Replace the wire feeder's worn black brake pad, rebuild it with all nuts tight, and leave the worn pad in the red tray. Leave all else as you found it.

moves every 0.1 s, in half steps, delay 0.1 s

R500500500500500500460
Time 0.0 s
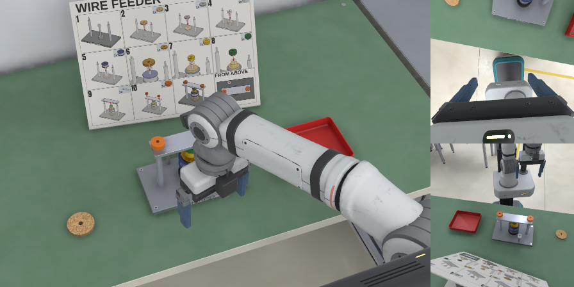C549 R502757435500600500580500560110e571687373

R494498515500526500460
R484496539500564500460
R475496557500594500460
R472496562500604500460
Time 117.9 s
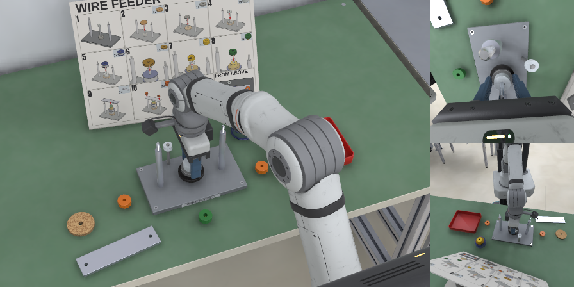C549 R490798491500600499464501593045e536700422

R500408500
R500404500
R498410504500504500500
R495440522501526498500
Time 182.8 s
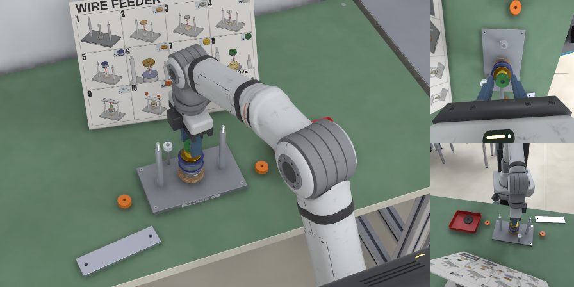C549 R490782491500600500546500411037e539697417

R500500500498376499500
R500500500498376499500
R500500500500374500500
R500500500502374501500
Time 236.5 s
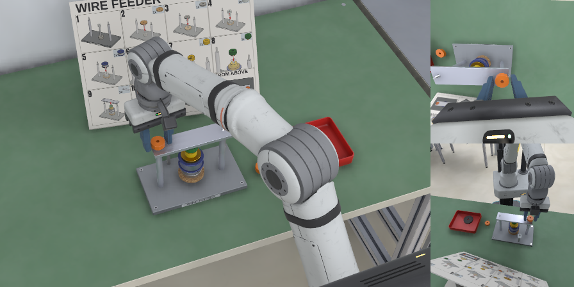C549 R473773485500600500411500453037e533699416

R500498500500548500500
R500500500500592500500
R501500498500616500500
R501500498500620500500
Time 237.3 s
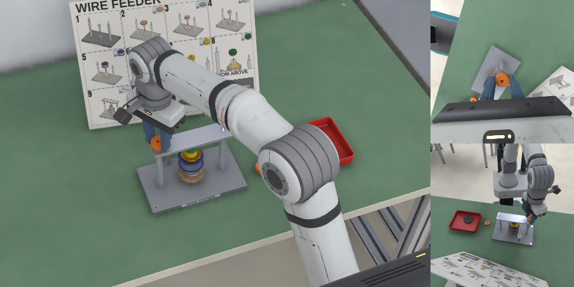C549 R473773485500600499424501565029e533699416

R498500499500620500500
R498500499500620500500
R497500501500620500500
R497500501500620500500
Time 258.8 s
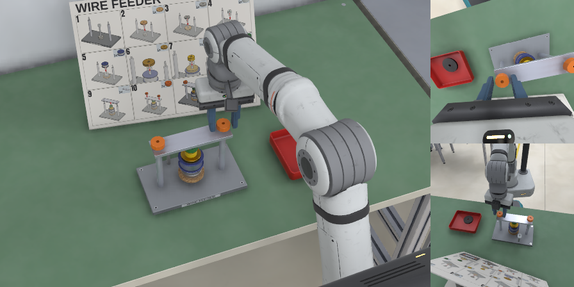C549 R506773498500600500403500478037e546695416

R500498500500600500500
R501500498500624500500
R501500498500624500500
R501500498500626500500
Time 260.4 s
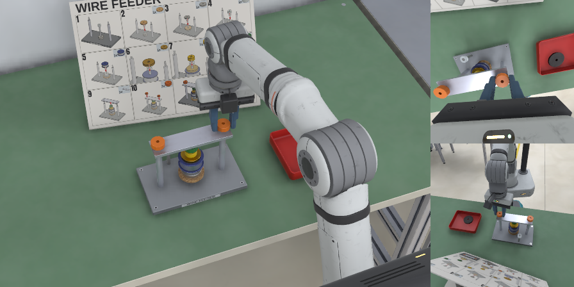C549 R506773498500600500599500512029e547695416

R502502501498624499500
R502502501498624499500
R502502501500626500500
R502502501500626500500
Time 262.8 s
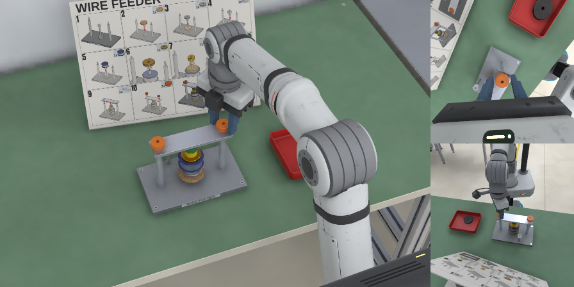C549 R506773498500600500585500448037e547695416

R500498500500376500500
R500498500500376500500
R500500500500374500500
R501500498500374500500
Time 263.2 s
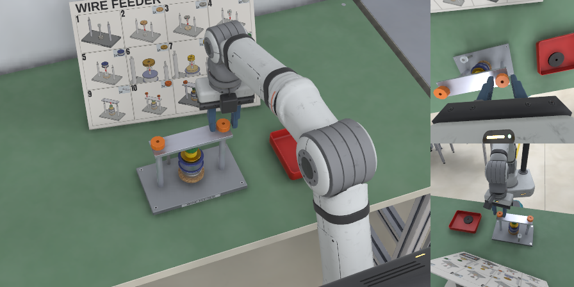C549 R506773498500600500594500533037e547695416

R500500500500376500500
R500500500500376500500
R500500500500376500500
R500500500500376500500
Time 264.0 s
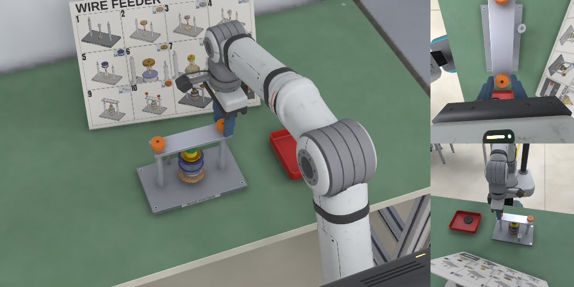C549 R506773498500600499447501585037e547695417

R500498500500376500500
R501500498500376500500
R501500498500384500500
R500500500500426500500
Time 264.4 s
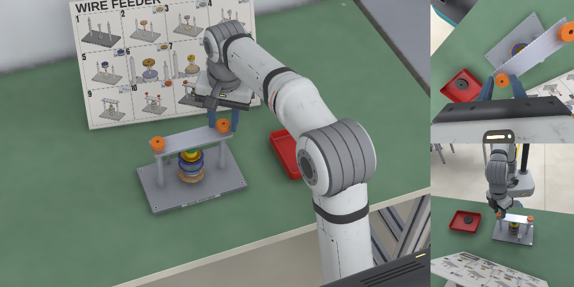C549 R506773498500600499401501511037e546695417

R500500500500470500500
R500500500
hold
R500498500501510503481
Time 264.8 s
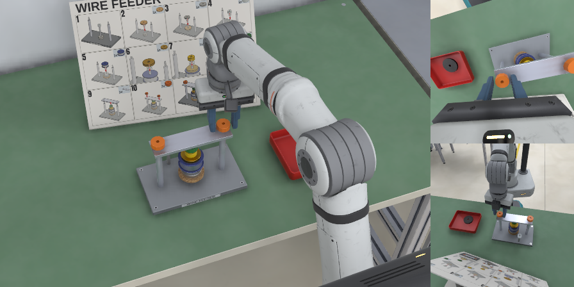C549 R506773498501600499403501478037e546695416

R500500500502550501500
R502500501500596500500
R500500500500620500500
R502500501500624500500
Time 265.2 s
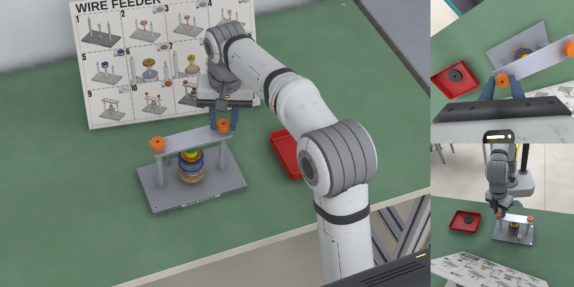C549 R506773498500600500401500512030e547695416

R502500501500624500500
R502500501500624500500
R502500501500624500500
R502500501500626500500
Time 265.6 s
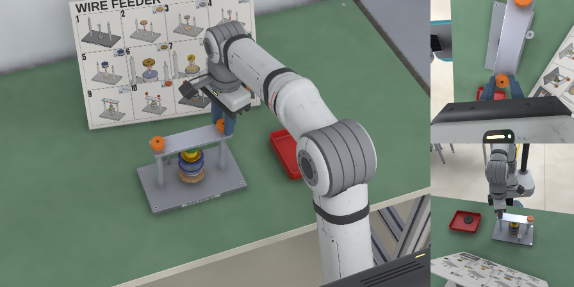C549 R506773498500600500447500585029e547695416

R502500501500626500500
R502500501500624500500
R502500501500624500500
R503500499500624500500
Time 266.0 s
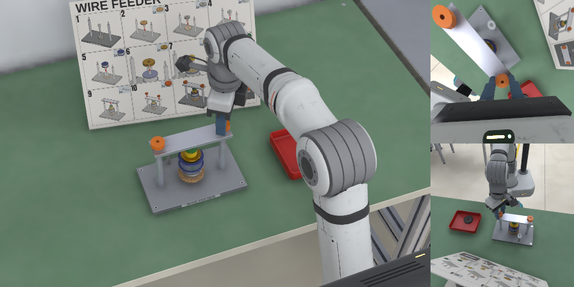C549 R506773498500600500522500597029e547695416

R503500499500626500500
R501500498500626500500
R501500498500624500500
R501500498500624500500
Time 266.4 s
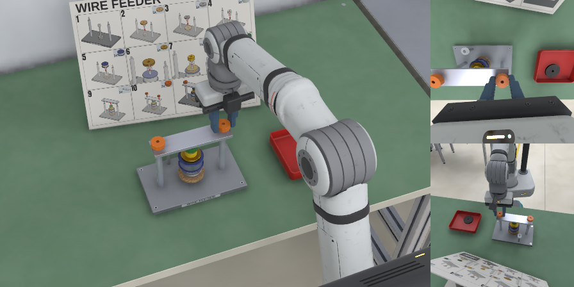C549 R506773498500600500590500544029e547695416

R501500498500624500500
R501500498500624500500
R500500500500626500500
R500500500500626500500
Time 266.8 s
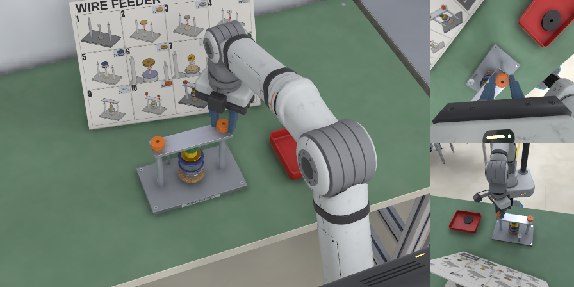C549 R506773498500600500591500458029e547695416

R500500500500624500500
R500500500500624500500
R500500500500624500500
R500500500500626500500
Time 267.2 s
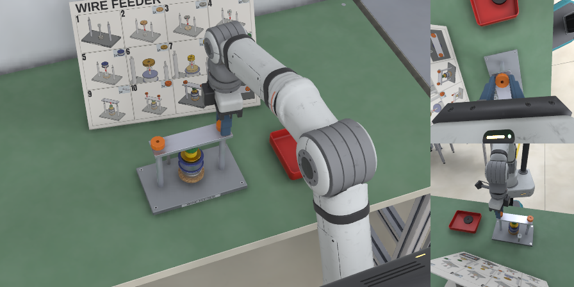C549 R507773498500600500513500401029e547695416

R500500500500626500500
R500500500500616500500
R500500500500574500500
R500500500500530500500
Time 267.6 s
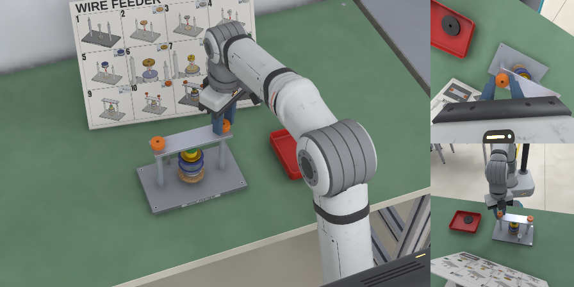C549 R506773498500600500432500427029e547695416

hold
hold
R500500500500450500510
R500500500500400500508
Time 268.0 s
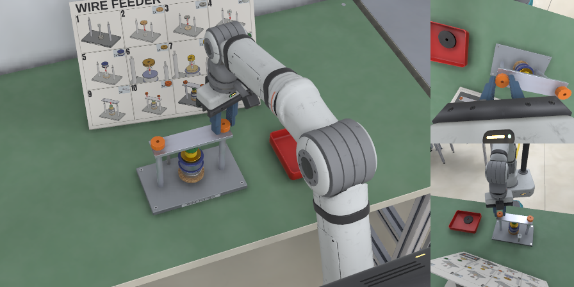C549 R506773498500600500423500437029e547695416

R500500500500376500500
R500500500500376500500
R500498500500376500500
R500498500500376500500
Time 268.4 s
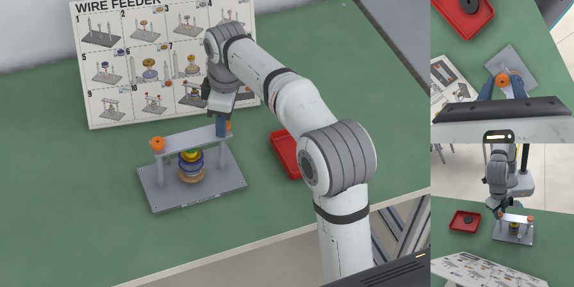C549 R506773498500600500479500402037e547695416

R500500500500376500500
R500500500500374500500
R500500500500374500500
R500498500500376500500
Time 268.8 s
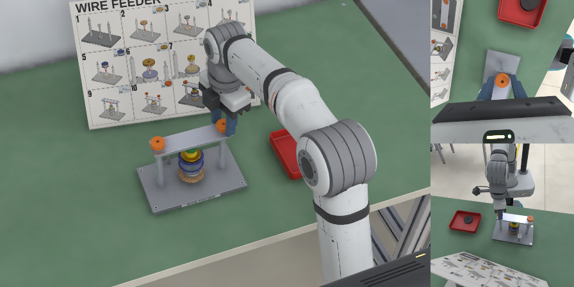C549 R506773498500600500571500430037e547695416

R500500500500376500500
R500500500500376500500
R500500500500376500500
R500500500500376500500
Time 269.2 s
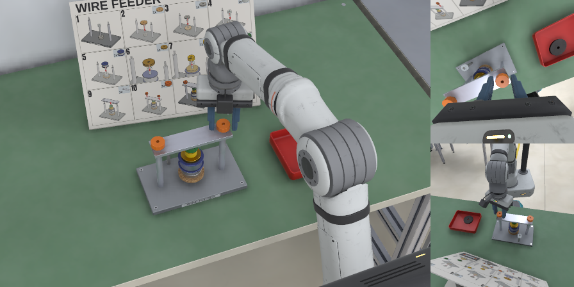C549 R506773498500600500599500512037e547695416

R500500500500376500500
R501500498500376500500
R501498498500374500500
R502498501501374498500
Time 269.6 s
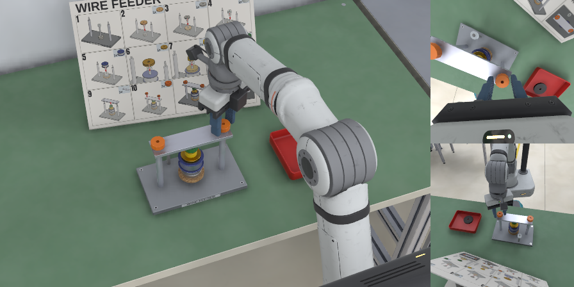C549 R506773498499600500553501585037e547695416

R502500501501376498500
R500500500500376500500
R498500499500376500500
R500500500500376500500
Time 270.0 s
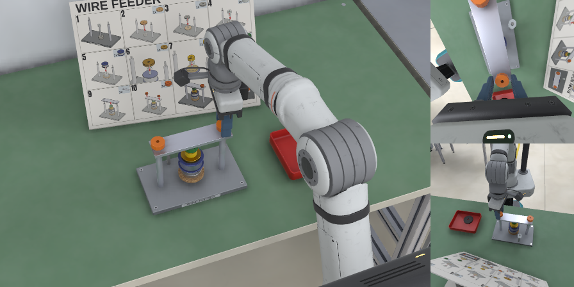C549 R507773498500600500478500598037e547695416

R500500500500376500500
R500500500500376500500
R500500500500374500500
R500500500500382500500
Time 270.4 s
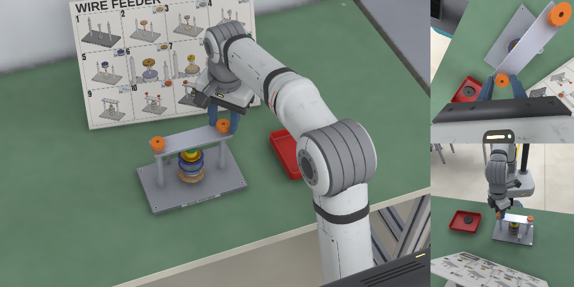C549 R506773498500600500406500534037e547695416

R500498500500426500500
R501498498500472500500
hold
hold
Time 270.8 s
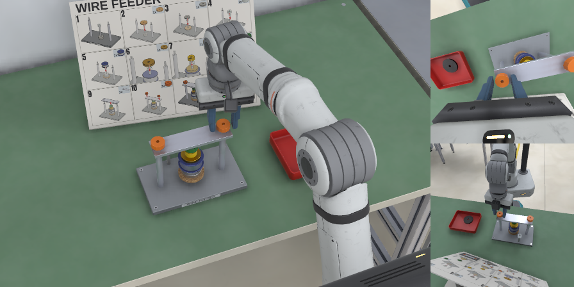C549 R506773498500600500402500479037e547695416

R500500500500548500481
R500500500500596500500
R500500500500618500500
R500500500500618500500
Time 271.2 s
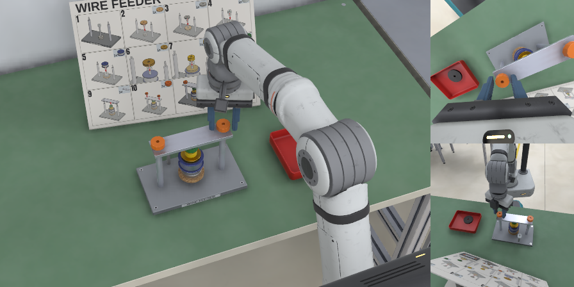C549 R506773498500600500400500500037e547695416

R500500500500620500500
R500500500500620500500
R500500500500620500500
R500500500500620500500
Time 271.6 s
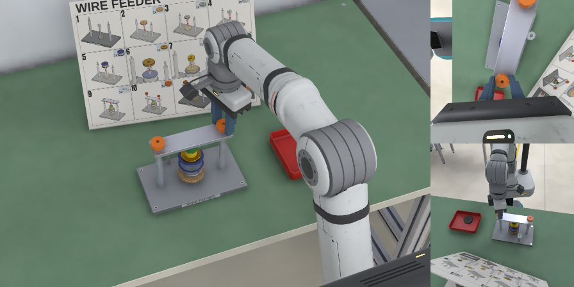C549 R506773498500600500443500582029e547695416

R500500500500620500500
R500500500500620500500
R500500500500620500500
R500500500500620500500
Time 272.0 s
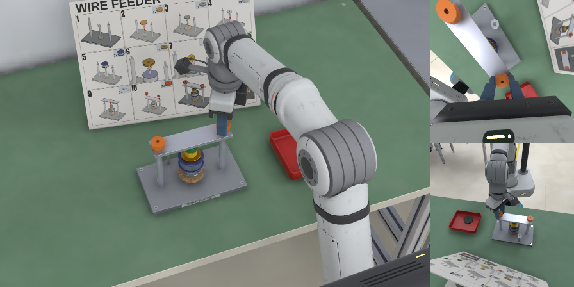C549 R506773498500600500525500597028e547695416

R500500500500620500500
R500500500500620500500
R500500500500620500500
R500500500500620500500
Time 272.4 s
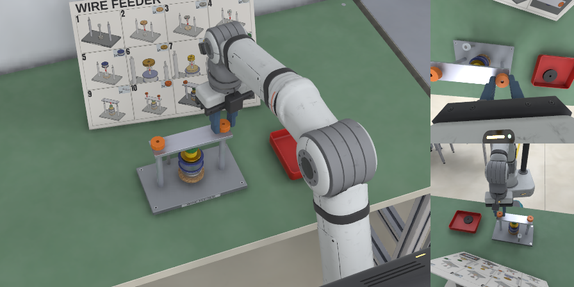C549 R506773498500600500585500553028e547695416

R500500500500620500500
R500500500500620500500
R500500500500620500500
R500500500500620500500
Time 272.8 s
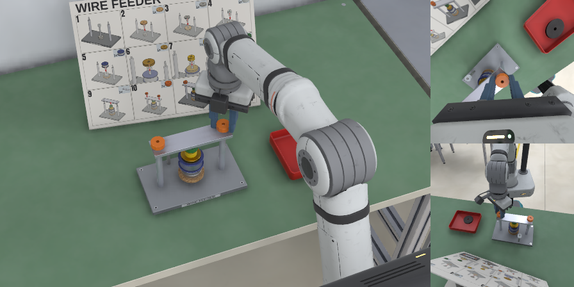C549 R506773498500600500596500471028e547695416

R500500500500620500500
R500500500500620500500
R500500500500620500500
R500500500500612500500
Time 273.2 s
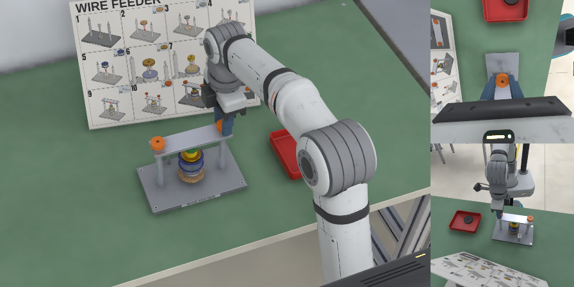C549 R506773498500600500540500408028e547695416

R500500500500574500500
R500500500500532500500
hold
hold
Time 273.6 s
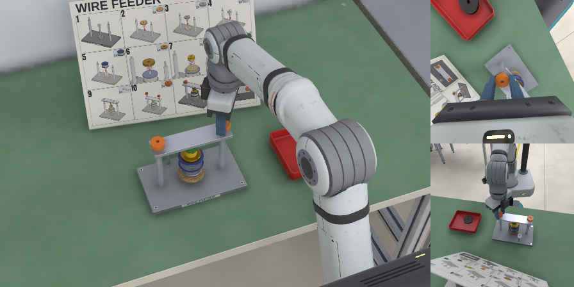C549 R506773498500600500479500402029e546695416

R500500500500504500512
hold
hold
hold
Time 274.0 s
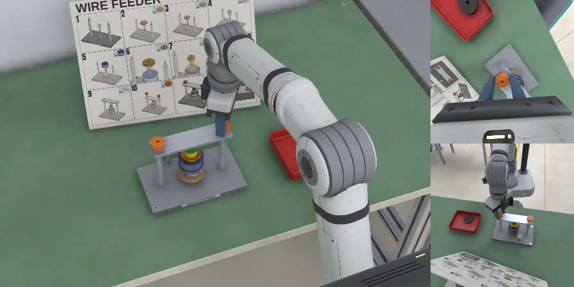C549 R506773498500600500477500403037e546695417

hold
hold
R509478482500500500540
R519452465500500500540
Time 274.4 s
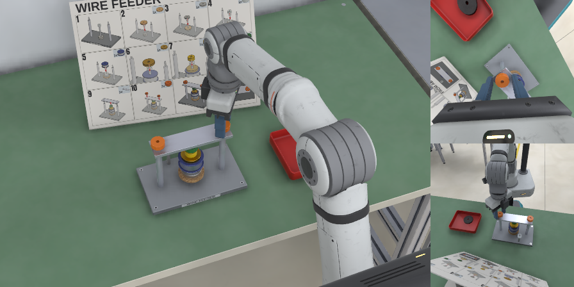C549 R506773498500600500476500403040e546695417

R524430450500500500540
R526426446500500500540
R528426442500498500540
R529428441500500500534
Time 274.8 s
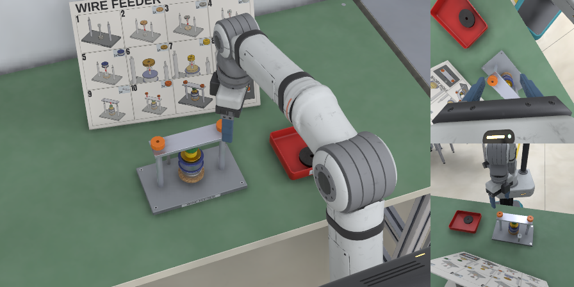C549 R511759488500600500477500403081e551691406

R525442448
R519460460
R511480479
hold
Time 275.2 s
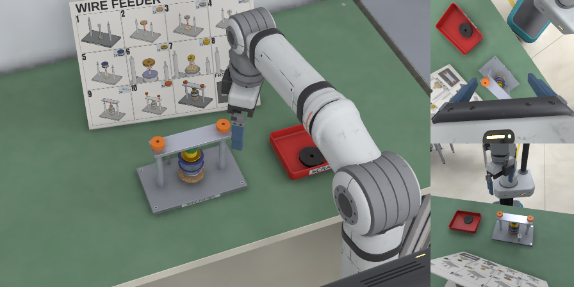C549 R516748478500600500476500403110e557688395

hold
hold
hold
hold
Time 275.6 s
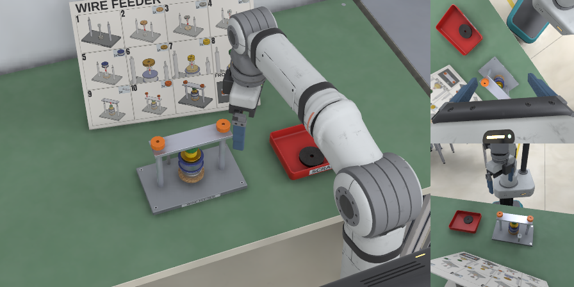C549 R517748478500600500476500403110e557688394

hold
hold
hold
hold
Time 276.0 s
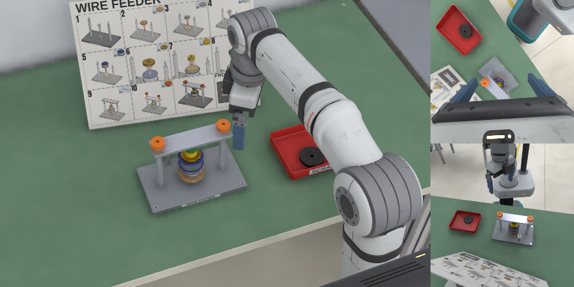C549 R517748478500600500476500403110e557688394

hold
hold
hold
hold
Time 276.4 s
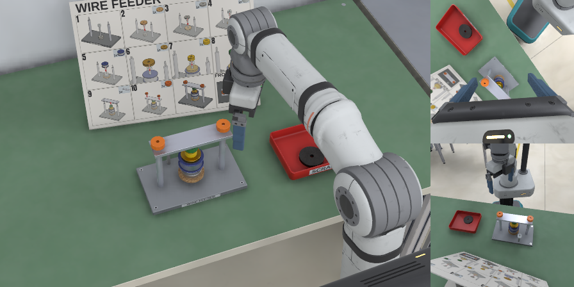C549 R517748478500600500476500403110e557688394

done
